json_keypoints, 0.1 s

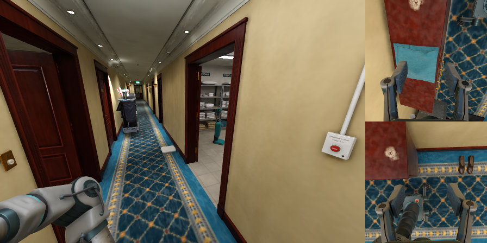R 374 -185 1296, 42 -1 -91, -1 -100 1, 70. L 373 173 1294, 26 -1 -97, -97 1 -26, 60. Base. Head -110 15. Camera 4 -91 1652, -34 -90 -26, -94 35 0
{"right": {"points": [323.5, -183.1, 1404.9, 374.3, -139.9, 1295.6, 373.5, -229.4, 1296.5]}, "left": {"points": [342.5, 174.6, 1410.3, 334.4, 173.5, 1284.0, 412.2, 173.0, 1304.7]}, "base": [0.0, 0.0, 0.000], "head": [-1.928, 0.261]}

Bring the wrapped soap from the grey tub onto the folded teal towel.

{"right": {"points": [322.8, -183.1, 1405.3, 373.8, -139.9, 1295.9, 372.9, -229.5, 1296.9]}, "left": {"points": [341.7, 174.3, 1410.5, 333.7, 173.6, 1284.2, 411.5, 172.9, 1304.9]}, "base": [-0.1, -10.0, -0.001]}
